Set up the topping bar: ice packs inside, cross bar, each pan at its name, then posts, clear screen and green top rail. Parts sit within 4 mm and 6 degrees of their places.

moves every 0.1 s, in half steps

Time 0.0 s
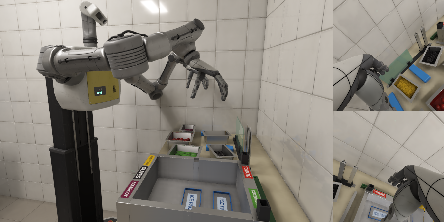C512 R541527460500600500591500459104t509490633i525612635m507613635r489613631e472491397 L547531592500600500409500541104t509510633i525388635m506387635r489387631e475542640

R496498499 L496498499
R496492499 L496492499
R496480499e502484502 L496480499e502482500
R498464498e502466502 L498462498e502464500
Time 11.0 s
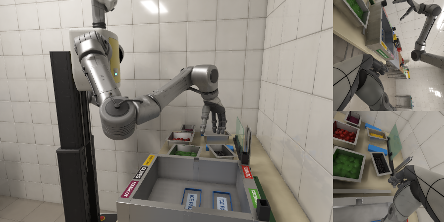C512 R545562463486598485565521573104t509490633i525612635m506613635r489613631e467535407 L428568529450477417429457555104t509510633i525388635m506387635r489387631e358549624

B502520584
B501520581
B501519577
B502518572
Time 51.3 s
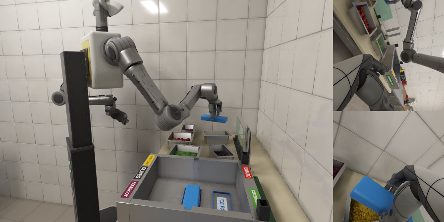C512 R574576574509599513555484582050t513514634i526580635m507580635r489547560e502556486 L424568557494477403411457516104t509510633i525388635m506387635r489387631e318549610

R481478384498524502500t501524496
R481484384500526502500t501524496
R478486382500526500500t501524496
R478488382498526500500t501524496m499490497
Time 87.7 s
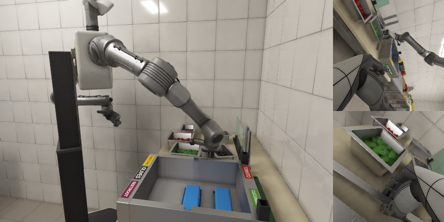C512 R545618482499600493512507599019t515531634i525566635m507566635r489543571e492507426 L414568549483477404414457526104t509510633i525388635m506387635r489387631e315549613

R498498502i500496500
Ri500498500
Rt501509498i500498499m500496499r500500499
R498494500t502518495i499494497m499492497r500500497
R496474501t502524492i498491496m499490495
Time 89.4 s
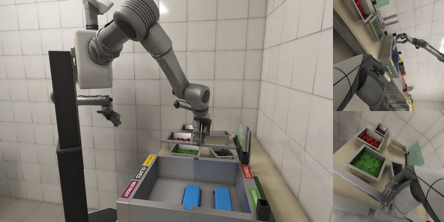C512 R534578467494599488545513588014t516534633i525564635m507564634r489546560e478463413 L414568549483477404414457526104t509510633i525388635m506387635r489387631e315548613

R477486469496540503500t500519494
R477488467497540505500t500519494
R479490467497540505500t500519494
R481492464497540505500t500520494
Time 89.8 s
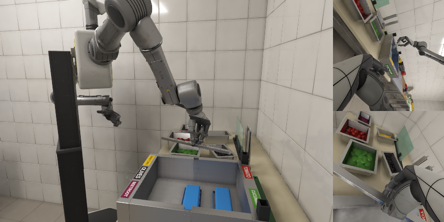C512 R529576460488598488568517571014t516534634i525564635m507564634r489546560e473457411 L414568549483477404414457526104t509510633i525388635m506387635r489387631e315548613

R481494466497540505500t500520494
R485494464497542505500t500520493
R486496462497542505500t500520493
R488494461497540505500t500520493
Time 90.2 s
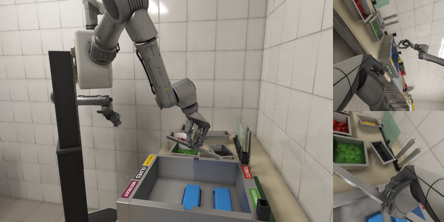C512 R526576452481598489585522549014t516534634i525564635m507564634r489546560e471453412 L414568549483477404414457526104t509510633i525388635m506387635r489387631e315548613

R488494461497540507500t500520493
R490494459499540506500t500520493
R490496459499540506500t500520493
R492496459499540506500t500520493
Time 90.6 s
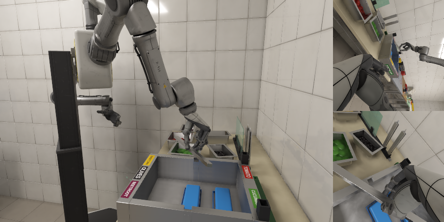C512 R524575444475597495594526523014t516534634i525564635m507564634r489546560e471448413 L414568549483477404414457526104t509510633i525388635m506387635r489387631e315548613

R492496459499540506500t500520493
R494496456499540506500t499519493
R495498452499538506500t499519493
R495502438499536506500t499520493
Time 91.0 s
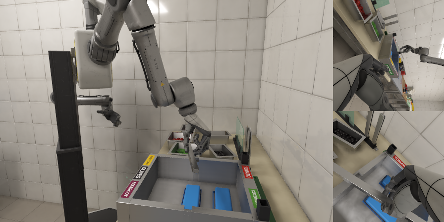C512 R523575435470595503595530495014t516534634i525564635m507564634r489546560e471445414 L414568549483477404414457526104t509510633i525388635m506387635r489387631e315548613

R497510426499534504500t499520494
R499526423498522502500t499519494
R500542431t499520494
R501544455t499520493
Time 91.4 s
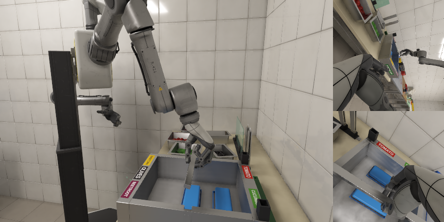C512 R523581420468594507592533480014t516534634i525564635m507564634r489546560e471450412 L414568549483477404414457526104t509510633i525388635m506387635r489387631e315548613

R501534480t499520493
R500518498t499520493
Rt499520493
Rt499520493
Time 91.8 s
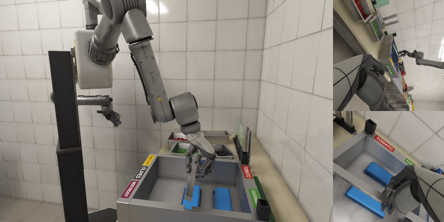C512 R523586417468595507592533480014t516534634i525564635m507564634r489546560e470455410 L414568549483477404414457526104t509510633i525388635m506387635r489387631e315548613

Rt499520493
R500498500t499520493
R501508504503502504500t499519493
R499518510503502508500t498519493
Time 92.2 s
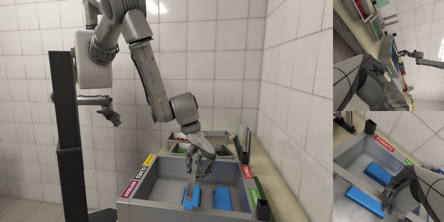C512 R523587417467594508592533480014t516534634i525564635m507564634r489546560e470456410 L414568548483477404414457526104t509510633i525388635m506387635r489387631e315548613

R498522510t498520494
R499516506500500502500t498520494
R499508506t498520494
R499502510t498520493
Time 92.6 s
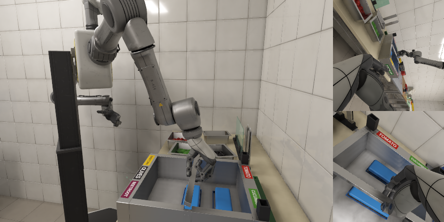C512 R523591419465593509591536480014t516534634i525564635m507564634r489546560e470460409 L414568549483477404414457526104t509510633i525388635m506387635r489387631e315548613

R499502508502500500500t498520493
R499502506504500499500t498520493m499492497
R503502506504500497500t498520493
R505500503501500494500t498520493
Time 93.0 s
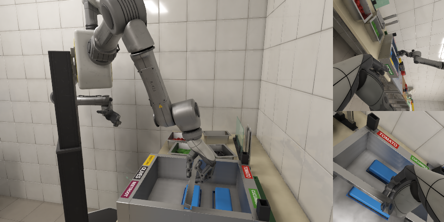C512 R523592419465593510591536480014t516534634i525564635m507564635r489546560e470461409 L414568548483477404414457526104t509510633i525388635m506387635r489387631e315548613

R505498503498500486500t498520493m500491496
R501498506497500478500t498520493
R497498507496500474500t498522493i499491497m500493497
R493500505496500472500t498523492e446528476
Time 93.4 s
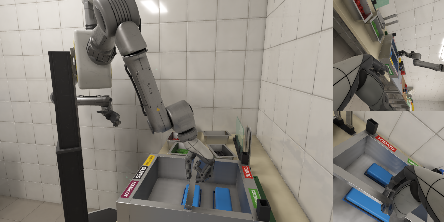C512 R524592419475597508594526480014t516532634i525562635m507563634r489546560e465464406 L414568549483477404414457526104t509510633i525388635m506387635r489387631e315548614

R493502505496500476500t498522492e448532477
R495504505499500482500t498522492e461532484
R497506505501500490500t498521493i498490496
R499508504t498521493
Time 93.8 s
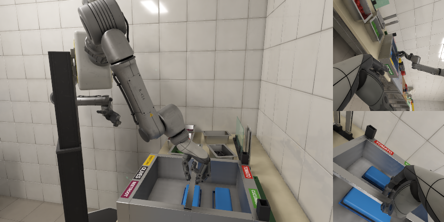C512 R523593419490599505597511479014t516533634i526563635m507563635r489546560e457469403 L414568548483477404414457526104t509510633i525388635m506387635r489387631e315549613

Rt498521493
Rt498521493
R499502504t498521493
Rt498521493
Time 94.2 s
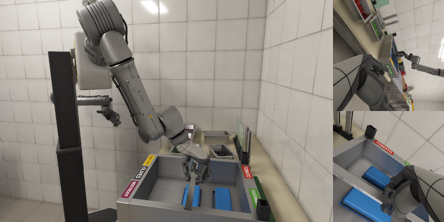C512 R523594419490599506597511479014t516533634i525563635m507563634r489546560e457470403 L414568548483477404414457526104t509510633i525388635m506387635r489387631e315549613

R500498502500500500500t498521493
Rt497521493
Rt497521493
Rt497521493
R500498502t497521493
Rt497521493
Rt497521493
Rt497521493
Rt497520493i499491497m499494497
Rt498510498i499496499m500497499
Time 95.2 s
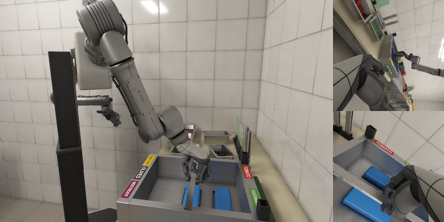C512 R523594419490599506597511479014t516533634i525563635m507563634r489546560e457470403 L414568548483477404414457526104t509510633i525388635m506387635r489387631e315549613

Rt500499500i499500500m501500500
Ri500501500m500501500
hold
Rt500500499i500501500m500501500
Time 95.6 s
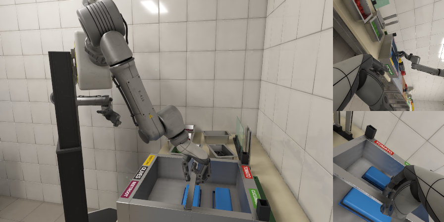C512 R523594419490599506597511479018t515530634i525564635m507564634r489546560e457470403 L414568548483477404414457526104t509510633i525388635m506387635r489387631e315549613

Ri500502500m500502500
Rt499496500i500506500m500506500r500499501
Rt499495500i500508500m500508500r500498505
Rt499496500r500497507
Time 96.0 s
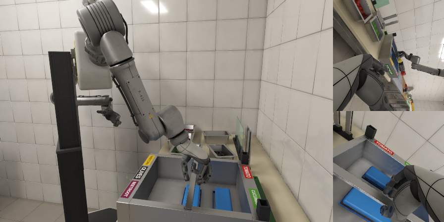C512 R523594419490599506597511479029t515526634i525571635m507571634r489544563e457470403 L414568549483477404414457526104t509510633i525388635m506387635r489387631e315549613

Rt500500501i500504500m500504501r500498507
R498490502r500500506
R496478503t500502500
R496478503
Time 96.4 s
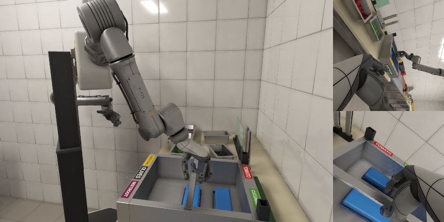C512 R523591419490599506597511479030t515527634i525573635m507574635r489544570e457468403 L414568548483477404414457526104t509510633i525388635m506387635r489387631e315549613

Rr500500501
R498496502
hold
hold
R498486502
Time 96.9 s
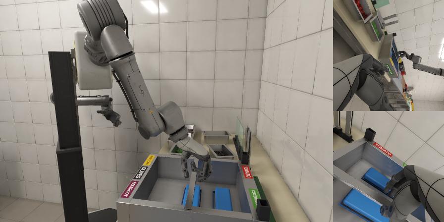C512 R523590419490599506597511479030t515528634i525573635m507574635r489544571e457466403 L414568548483477404414457526104t509510633i525388635m506387635r489387631e315549613

R498468502
R499462504e492468503
R501466504e466490491
R508466501499502496500e430526476
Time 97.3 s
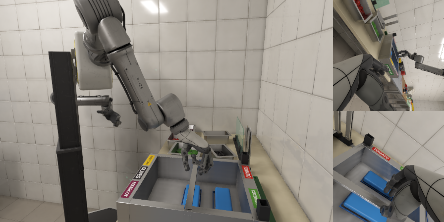C512 R523584419490599506597511479030t515528634i525573635m507574635r489544571e455461403 L414568549483477404414457526104t509510633i525388635m506387635r489387631e315549613

R502468498500502498500e400558468
R492480499500500502500e418550476
R488494504e460530490
hold
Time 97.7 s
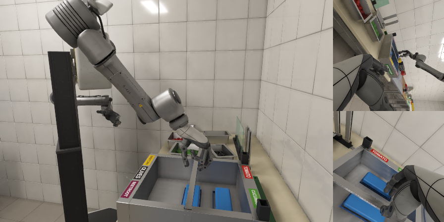C512 R522580419490599506597511479030t515528634i525573635m507574635r489544571e441469399 L414568548483477404414457526104t509510633i525388635m506387635r489387631e315549613

hold
hold
hold
hold
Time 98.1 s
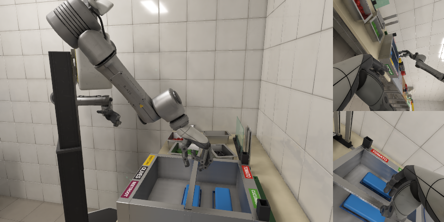C512 R523580419490599506597511479030t515528634i525573635m507574635r489544571e440470399 L414568548483477404414457526104t509510633i525388635m506387635r489387631e315549613

hold
hold
R500500502
B500497508
B499492524
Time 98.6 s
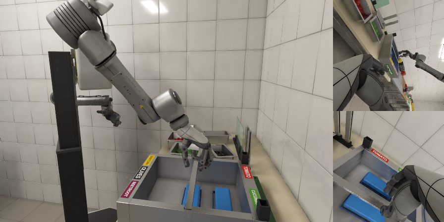C512 R524581420490599506597511480030t515528634i525573635m507574635r489544571e441470399 L414568549483477404414457526104t509510633i525388635m506387635r489387631e314549613

B499486543
R502500500 B498482555
B498481558
B499483551
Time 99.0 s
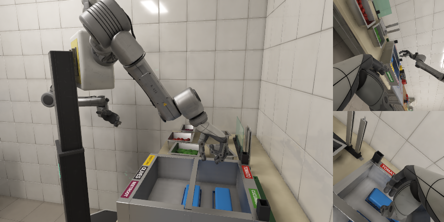C512 R539581431490599505599511491030t515528634i525573635m507574635r489544571e463470401 L415568546495477403411457515104t509510633i525388635m506387635r489387631e307549595

B499488537
B500495517
hold
hold
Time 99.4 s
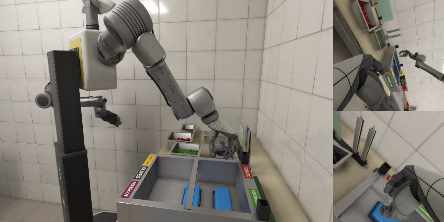C512 R550581441489599504599511500030t515528634i525573635m507574635r489544571e474470404 L416568544504477403410457507104t509510633i525388635m506387635r489387631e305549587

hold
hold
hold
hold
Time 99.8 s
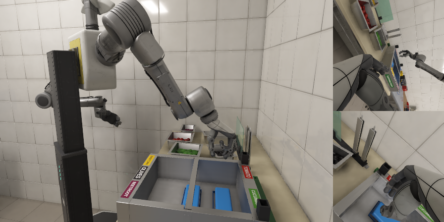C512 R550581441489599504599511500030t515528634i525573635m507574635r489544571e473470404 L416568544503477403410457507104t509510633i525388635m506387635r489387631e305549587

hold
hold
R500496502
R506494501499500496500
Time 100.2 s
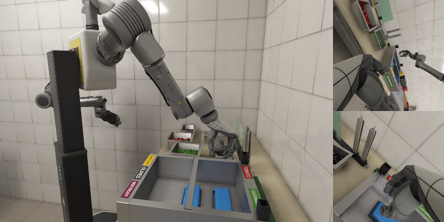C512 R550581441489599504599511500030t515528634i525573635m507574635r489544571e474470404 L416568544503477403410457507104t509510633i525388635m506387635r489387631e305549587

R518488499497500492500e483528492
R528482500494502487500e467550485
R534476499492504485500e464570487
R536472501489504483500e456594490
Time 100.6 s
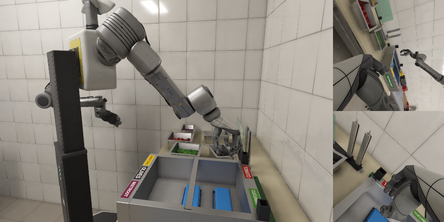C512 R556577440497600500600503498030t515528634i525573635m507574635r489544571e468479402 L416568544503477403410457507104t509510633i525388635m506387635r489387631e305549587

R535474503490504485500e453614497
R527480508490504489500e457636510
R519488517493502497500e461650526
R508498529494500503500e472658545
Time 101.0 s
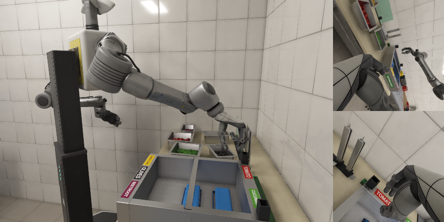C512 R562573441504600494600496496030t515528634i525573635m507574635r489544571e459505403 L416568544503477403410457507104t509510633i525388635m506387635r489387631e305549587

R498508543497496508500e483660563
R490514558502490514500e494652580
R484518569506484515500e503640590
R479518576507480517500e510618594
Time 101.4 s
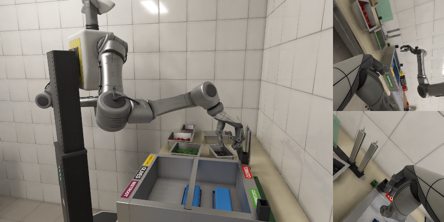C512 R560576452496600496600504502030t515528634i525573635m507574635r489544571e457536419 L416568544503477403410457507104t509510633i525388635m506387635r489387631e305549587

R479516576506478515500e513598591
R482510567508480513500e516574581
R484508553508484511500e513554563
R489502534505488505500e510530539
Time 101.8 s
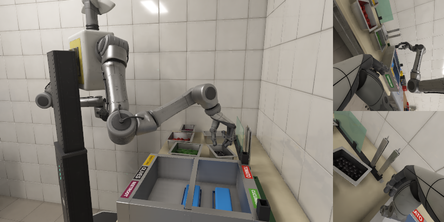C512 R556579466487599500598513517030t515528634i525573635m507574635r489544571e459553435 L416568545503477403410457507104t509510633i525388635m506387635r489387631e305549587

R494500517e505514519
hold
hold
R503500520500494502500m500499500
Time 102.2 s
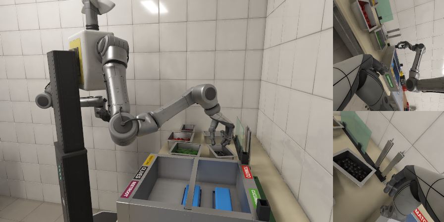C512 R556579468486599501597514519030t515528634i525573635m507574635r489544571e460555438 L416568544503477403410457507104t509510633i525388635m506387635r489387631e305549587

R506502544499486504500t500501500
R513504573499476504500t500507499i500497500m499496499r500500499
R518506594497468505500t500501500i500501500m500499500r500500501
R520508610497464505500t500505499i500498500m500497499r500500499
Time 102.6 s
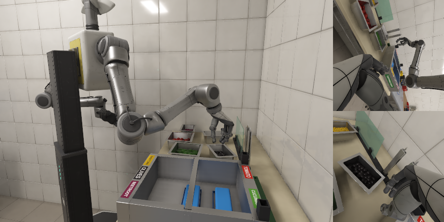C512 R558581481483599497592517534024t515531634i525572635m507571635r489544571e468554440 L416568544503477403410457507104t509510633i525388635m506387635r489387631e305549587

R521508616497462505500t499497500i500501500m500502500r500500501
R521508616499460504500
R521510616499460504500t499497501m500502501
R519510616497462505500
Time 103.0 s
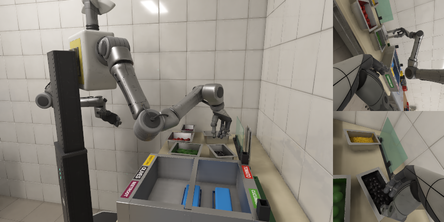C512 R562583502481598490581521555027t515529634i525573635m507572635r489544571e484553449 L416568544503477403410457507104t509510633i525388635m506387635r489387631e305549587

R519510616496462503500e571496568
R520510618496460503500e568494575
R520510618496460503500e566490579
R519508616496462503500
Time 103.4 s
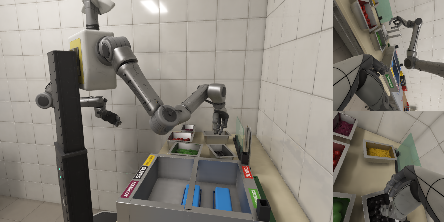C512 R568586528483596480559526577028t515529634i525573635m507573636r489544572e498552464 L416568545503477403410457507104t509510633i525388635m506387635r489387631e305549587

R519510616498462500500
R519510616498462500500
R519510614496460501500
R517510615496460501500
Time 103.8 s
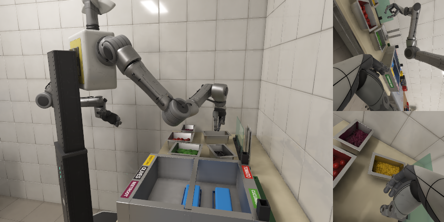C512 R572588552487595473535530589028t515529634i525573635m507573636r489544572e511547483 L416568545503477403410457507104t509510633i525388635m506387635r489387631e305549587

R517512615496462499500
R517514615496464499500
R519516614496466499500
R519520612498474498500
